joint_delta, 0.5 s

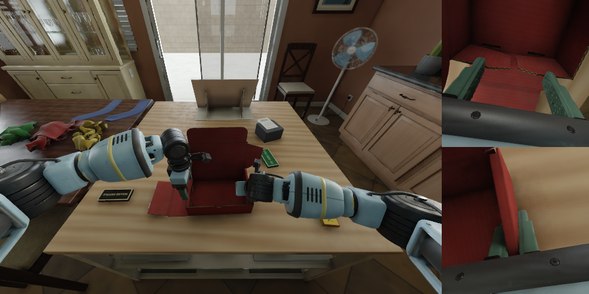R joints 89 31 -87 106 32 -77 78, 542 -105 23, 53 2 -85, 4 -100 0, 9. L joints 103 30 -85 95 77 -88 -25, 513 128 81, -1 -1 -100, -100 0 1, 78. Torso joints 389. Base. Head 0 42. Camera 201 1 560, 75 0 -67, 0 -100 0

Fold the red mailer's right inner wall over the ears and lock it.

R490500492509474491516499 L509504512520512477550460 T499 B500500500 E499500
